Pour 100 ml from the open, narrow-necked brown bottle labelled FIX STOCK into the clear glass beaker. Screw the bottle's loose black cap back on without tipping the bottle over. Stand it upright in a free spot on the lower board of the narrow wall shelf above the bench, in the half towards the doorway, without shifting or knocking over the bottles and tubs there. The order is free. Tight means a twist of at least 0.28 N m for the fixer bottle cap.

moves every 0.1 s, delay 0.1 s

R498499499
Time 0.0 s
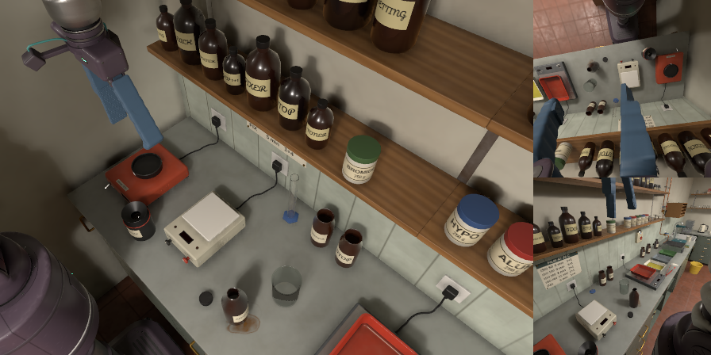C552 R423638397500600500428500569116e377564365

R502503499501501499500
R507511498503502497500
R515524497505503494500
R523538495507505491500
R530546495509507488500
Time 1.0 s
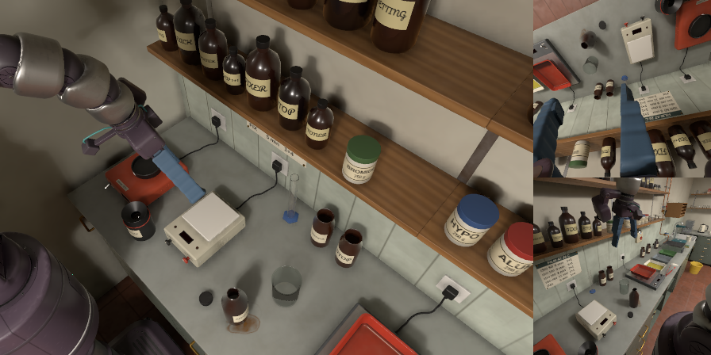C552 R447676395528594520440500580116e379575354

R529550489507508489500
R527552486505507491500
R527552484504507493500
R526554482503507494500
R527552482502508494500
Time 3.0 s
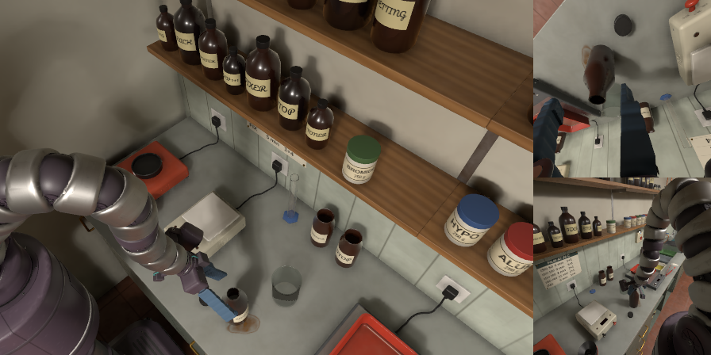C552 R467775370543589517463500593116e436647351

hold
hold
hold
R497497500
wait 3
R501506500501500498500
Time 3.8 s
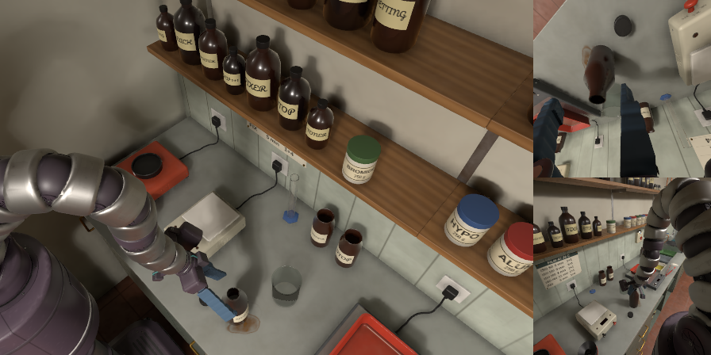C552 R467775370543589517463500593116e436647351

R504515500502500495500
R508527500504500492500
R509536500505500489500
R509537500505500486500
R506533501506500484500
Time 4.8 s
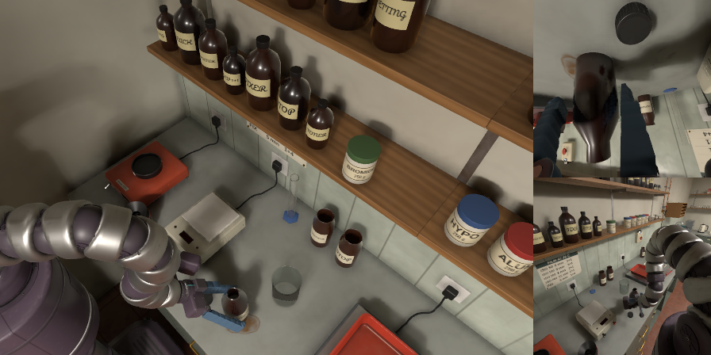C552 R475802370570565528463500593106e440697343

R499500497
hold
hold
R499498500500500500460
R499498500500500500460
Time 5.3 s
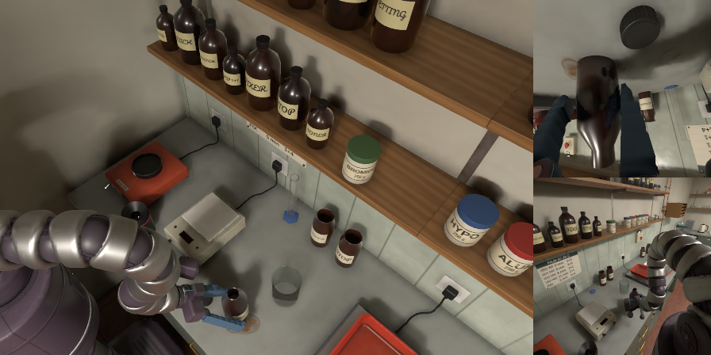C552 R476803369573562529463500593100e439701341

R499499500500500500460
R498499499500500500490
R498499499500500500490e500500495
R498499500500501500490
hold
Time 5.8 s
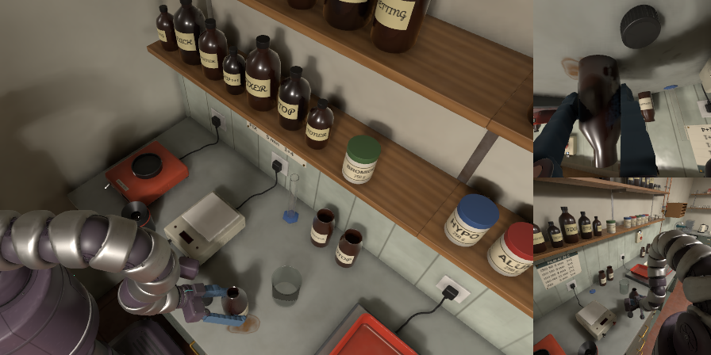C552 R476803369573562530462500593083e439701340

hold
hold
hold
R500495502
R502489505500501500500
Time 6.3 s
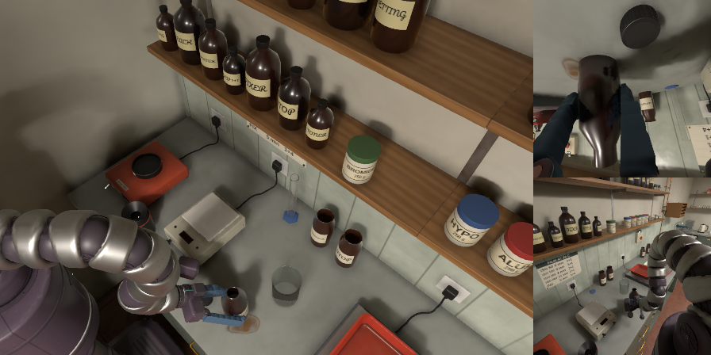C552 R476803369573562529463500593083e439701340

R506480510500502500500
R509474515502503500500
R514469519505504500500
R519466523508505501500
R520468526511506503500e504468503
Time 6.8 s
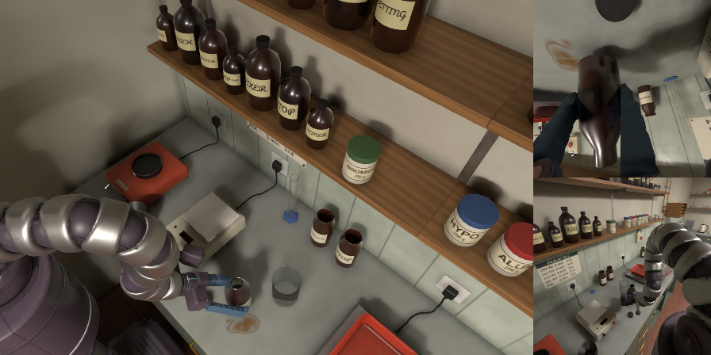C552 R480793376573562528468495595083e440690346

R523468527513507503500
R523469527514506503500
R523469527514506503500
R521473526513506504500
R519479525513506505500
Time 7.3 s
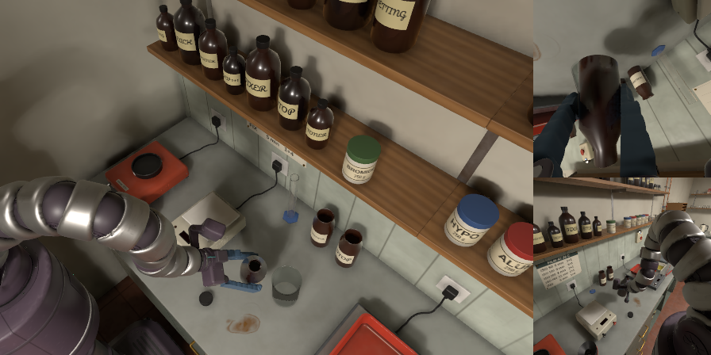C552 R493778391572561534482469593083e442674348

R521483524514506505500
R520486522514505505500
R519488521514505506500
R518489521514506506500
R518489520513506505500
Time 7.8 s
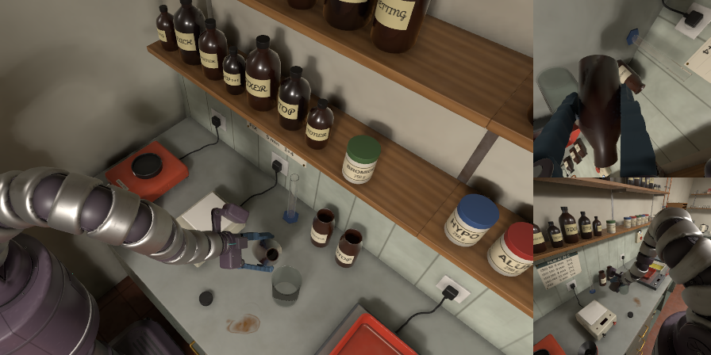C552 R504771404567560544497443582083e443669349

R516491519511505505500
R512492514508504504500
R507494509506503502500
R501496505
hold
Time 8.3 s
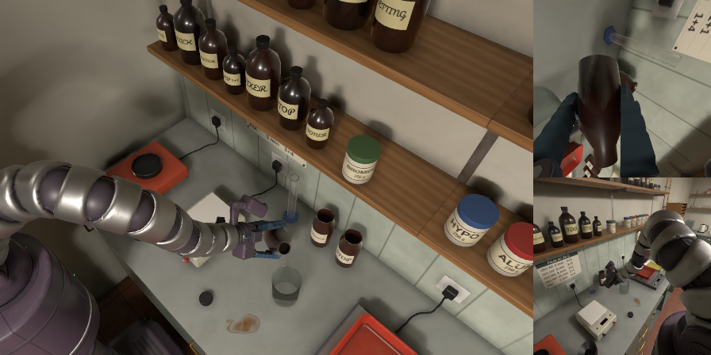C552 R513768413566557550509429569083e445669355

hold
hold
R500496496502500501500
R500495492504500502500
R501493487507500502500
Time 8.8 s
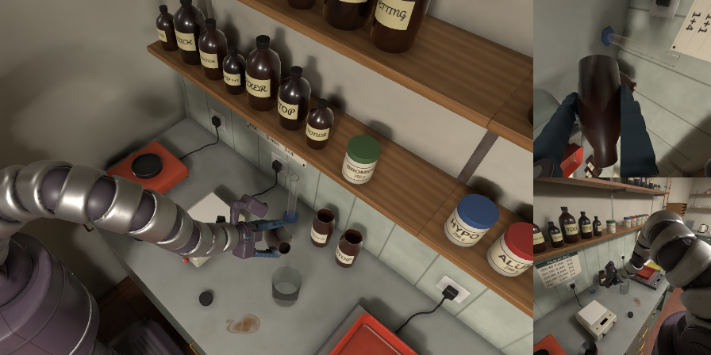C552 R513767413566556550510427568083e445669355

R501491485510500502500
R501492486512500503500
R500494489512500503500
R499497494512500503500
R499498498513500503500
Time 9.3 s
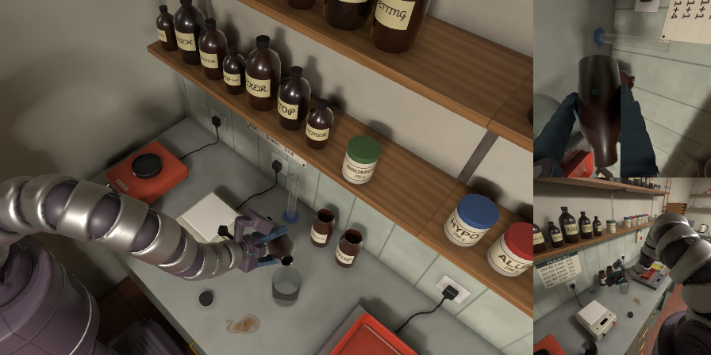C552 R514765406563549560514417553083e449672343

R499501499512500503500
R499501498511500503500
R498500498510500503500
R498498498509501502500
R498499498508501502500
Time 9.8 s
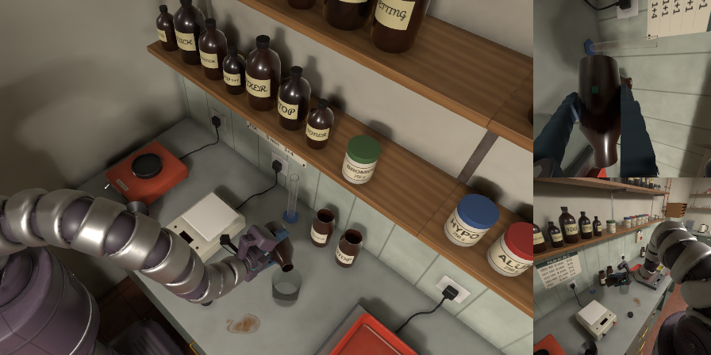C552 R515767405560538571519408533083e452682338

R498499498507500501500
R499497498505500501500
R499497498503500501500
hold
hold
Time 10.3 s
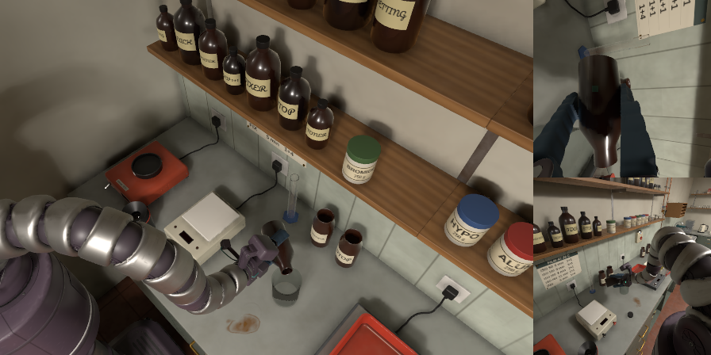C552 R515767405559531574522405522083e453688335

hold
hold
R498496499503500501500
R498495499505500501500
hold
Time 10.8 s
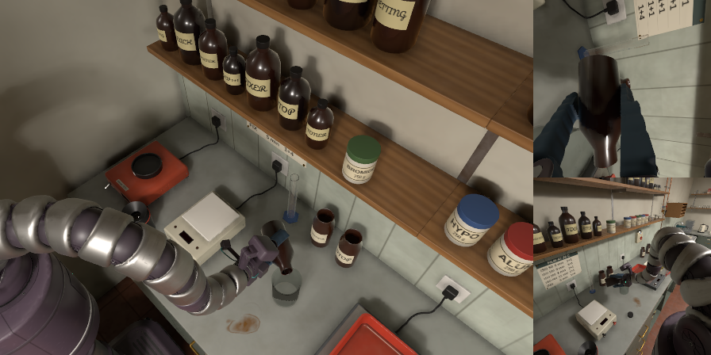C552 R515767404559530575523405520083e453688335

R498497500501500500500
hold
hold
hold
R498497499501500500500
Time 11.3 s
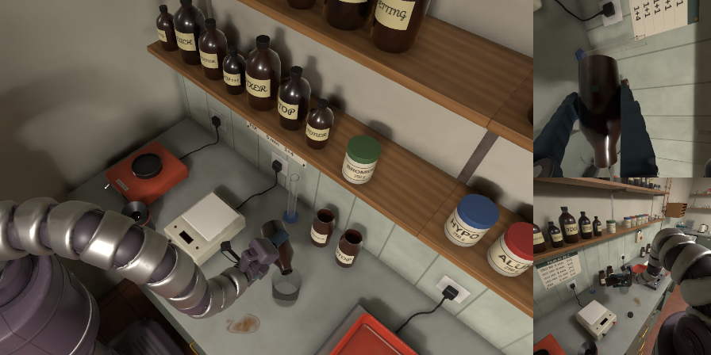C552 R515767404559528576523404517083e453690334

R499496499503500501500
R499495498504500501500
hold
hold
R498497501500500500500
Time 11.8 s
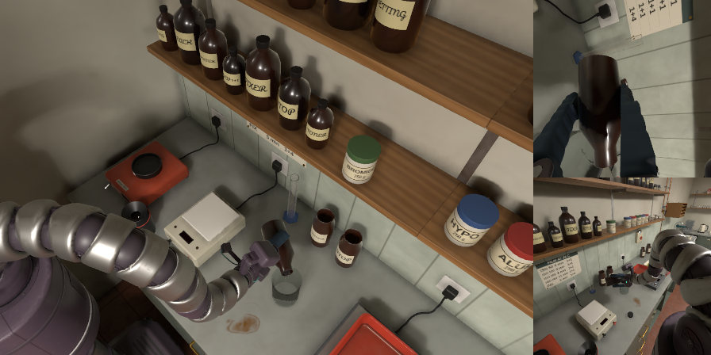C552 R515766404559525577524404513083e453691333

hold
hold
R498497499
R498496498503500501500
R499495498505500501500
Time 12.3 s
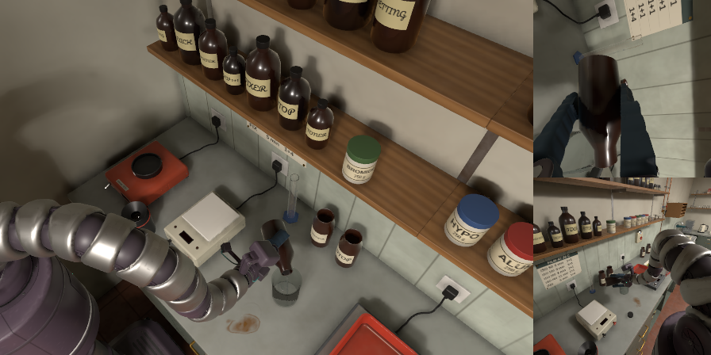C552 R515766404559525577524404513083e453691333

hold
hold
hold
hold
hold
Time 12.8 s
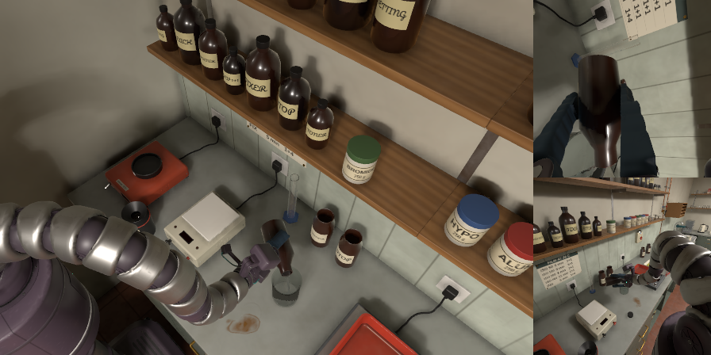C552 R515766403558522578525404509083e453693332

hold
hold
R498496499502500501500
R499495498504500501500
R499496498
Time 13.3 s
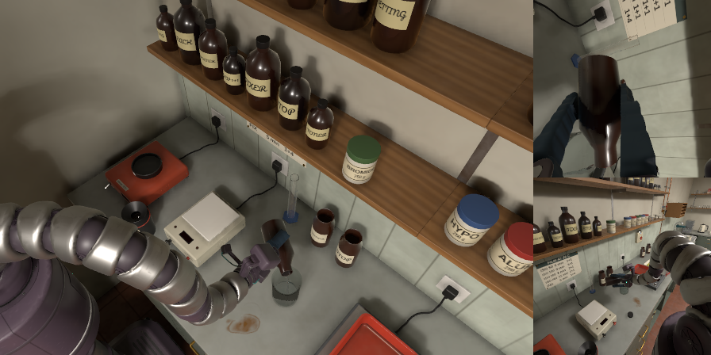C552 R515765403558522578526404508083e453693332

hold
hold
hold
hold
hold
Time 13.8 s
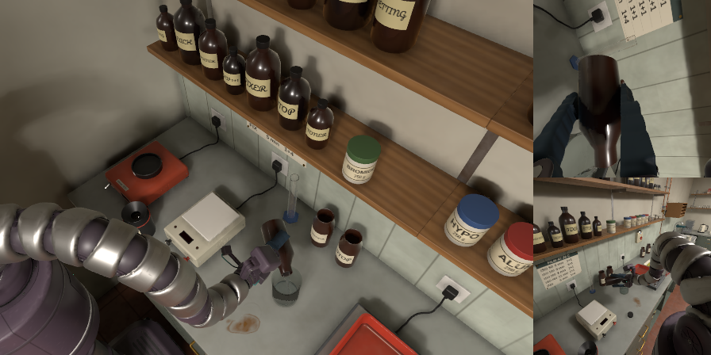C552 R515765403558520579526404505083e453694331

hold
hold
hold
hold
hold
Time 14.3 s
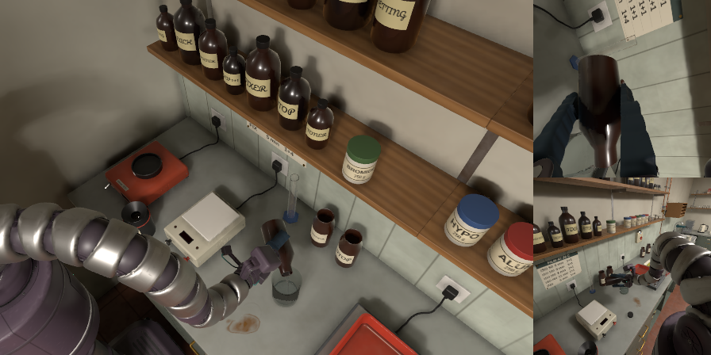C552 R515765403558520579526404505083e453694331

hold
hold
hold
hold
hold
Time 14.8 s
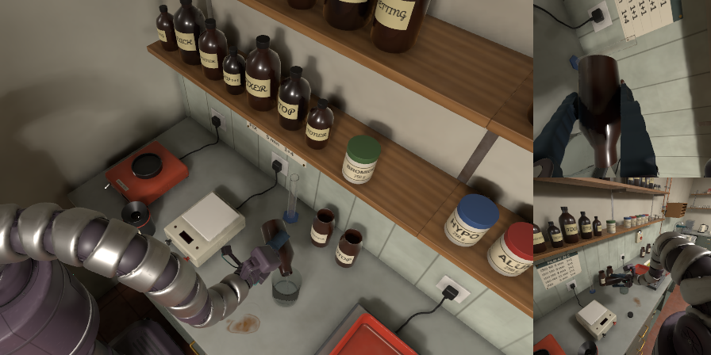C552 R515765403558520579526404505083e453694331

hold
hold
hold
hold
R498499502496500499500
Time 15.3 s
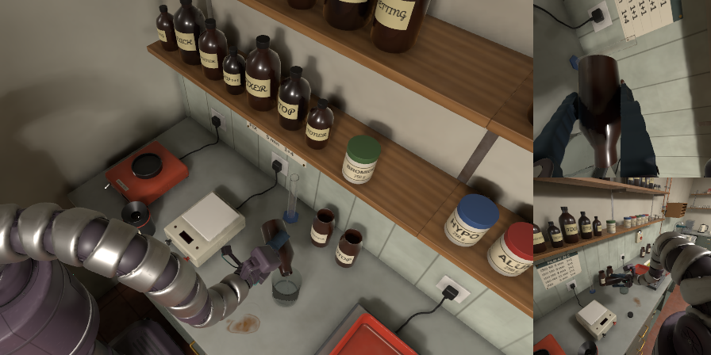C552 R515765403558520579526404505083e453694331

R498502503491500498500
R497502505487500497500
R497501505485500496500
R497498504485500496500
R499495502485500497500
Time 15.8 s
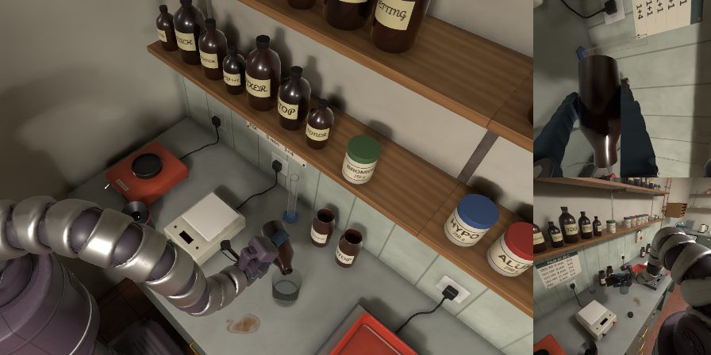C552 R515767404560531574521405523083e452687335

R499493502485499496500
R498494501485499497500
R498493501487500497500
R498494501489500497500
R498496500493500498500
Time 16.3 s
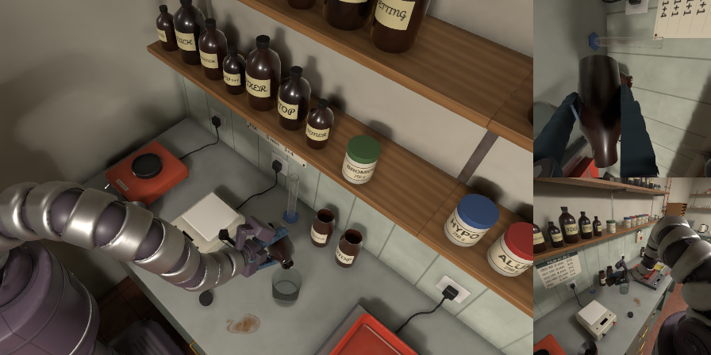C552 R514765405562546563516414548083e450673341

hold
R499497500
hold
hold
hold
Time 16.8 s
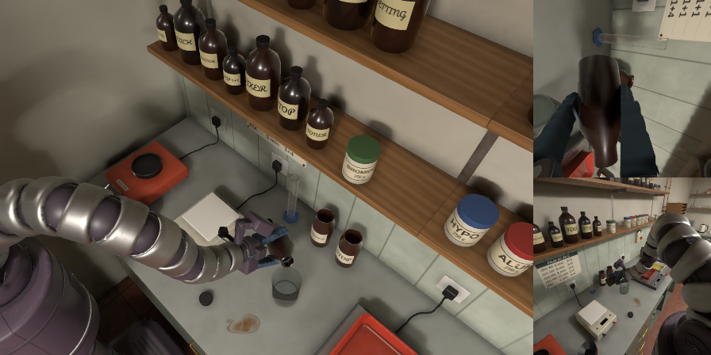C552 R514765405563549560514416553083e449671343

hold
hold
hold
hold
hold
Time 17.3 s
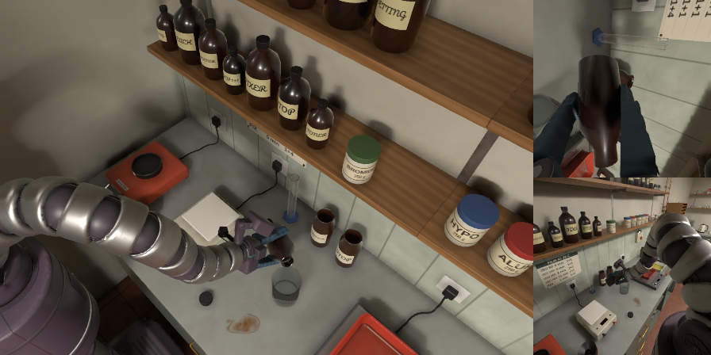C552 R514764406563549560514416553083e449671343

R498498503497500499500
R497500507494500498500
R496503512489500497500e491497520
R494505511485500496500e489497524
R492507499483501496500
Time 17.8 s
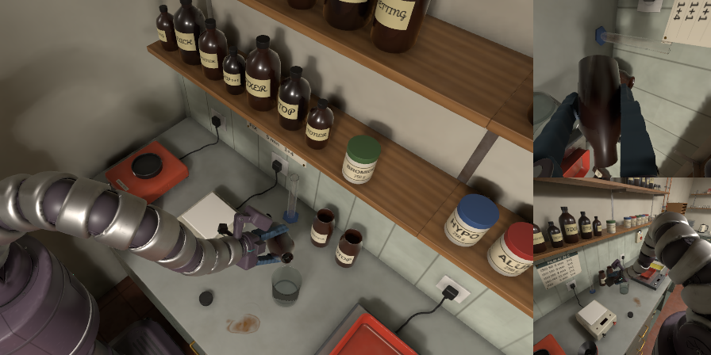C552 R514765409564552556511421560083e447670347

R492507486482500496500
R493507472482500496500
R493507462482500496500
R493507458482500496500
R494508457482500496500
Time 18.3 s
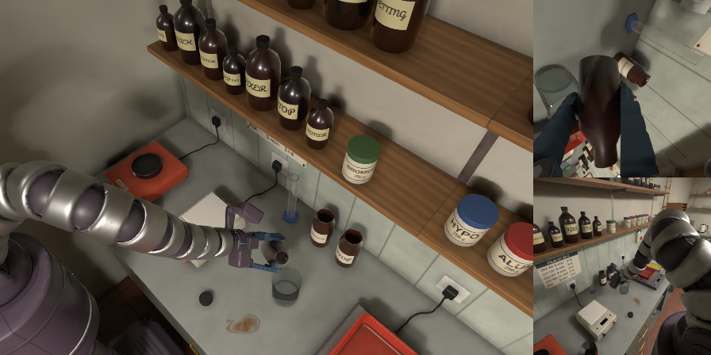C552 R511770399570562536507444583083e441669349

R494513456483500497500
R494517456484501497500
R494521455485501497500
R495523455487501497500
R494526455488501498500
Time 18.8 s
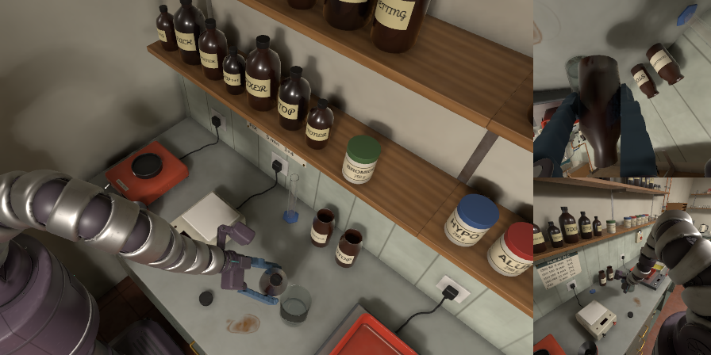C552 R509779376575564516503472596083e442673345

R494525456487501498500
R494524457487501498500
R494524459488501498500
R496522466490501498500
R496520476493501499500
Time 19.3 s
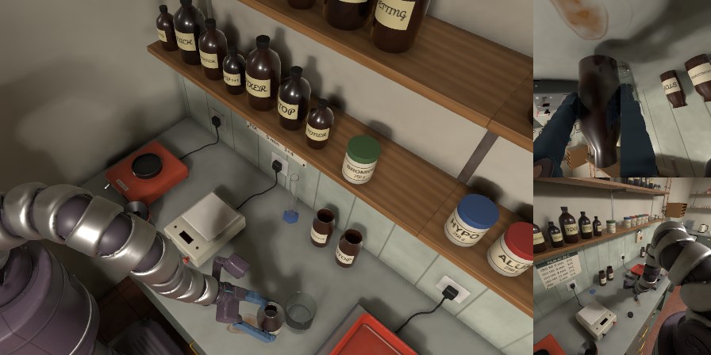C552 R507794353578562502503493600083e443688340

R497516487
R497511496498501500500
R497506500
R498503500499501500529
hold
